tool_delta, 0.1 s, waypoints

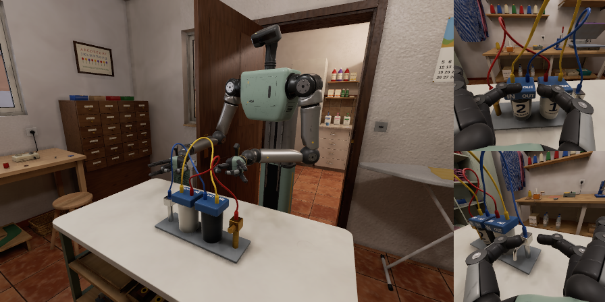R -247 325 884, -2 2 -100, -100 1 2, 22, tips 0 -21 129, 23 103 129, 0 19 130, -23 102 129. L -15 285 772, -54 3 -84, -84 8 54, 22, tips 0 21 129, 23 -102 129, 0 -19 130, -23 -101 130. Base. Camera 521, 0 25 97, 100 -2 0

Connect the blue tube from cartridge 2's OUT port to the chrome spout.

R561494405468502493501t500499500i500499501m500500500r500500500 L562424458469507509500t500499501i500500500m500500500r500499499 B500500500
